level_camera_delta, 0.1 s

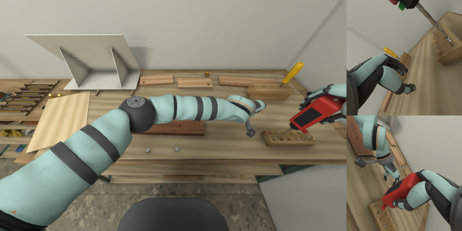R 374 246 201, 8 99 9, -34 -5 94, 35, tips 13 15 104, 22 63 105, 2 64 105. L 331 394 320, 31 90 30, -82 42 -40, 34, tips 13 -16 105, 18 -62 105, 4 -63 105. Base. Head 0 42. Camera 480, 0 79 62, 100 0 0

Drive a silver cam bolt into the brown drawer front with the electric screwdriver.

R500501500500500500485t506545478i495472490m501479491 L500500500500500500501t500500500i500500500m500500500 B500500500
